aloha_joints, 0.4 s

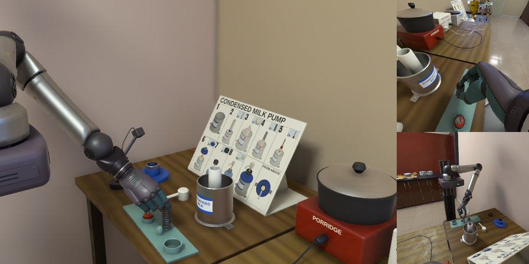R joints -71 86 -42 116 131 -3 31, 455 17 89, 57 -1 -82, -1 -100 0, 10, tips 15 28 124, 15 62 126, 6 44 65, -10 40 58, -21 40 53. Torso joints 855. Base. Camera -54 -857 644, 55 77 -33, 81 -58 0
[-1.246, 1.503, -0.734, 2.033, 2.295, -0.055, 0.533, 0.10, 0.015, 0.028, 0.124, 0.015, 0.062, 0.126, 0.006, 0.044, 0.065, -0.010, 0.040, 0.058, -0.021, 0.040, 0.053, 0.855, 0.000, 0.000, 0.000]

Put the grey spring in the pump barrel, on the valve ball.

[-1.274, 1.345, -0.873, 2.154, 2.181, 0.012, 0.449, 0.00, 0.017, 0.040, 0.121, 0.017, 0.050, 0.122, 0.006, 0.045, 0.063, -0.011, 0.042, 0.056, -0.021, 0.041, 0.051, 0.855, 0.000, 0.000, 0.000]
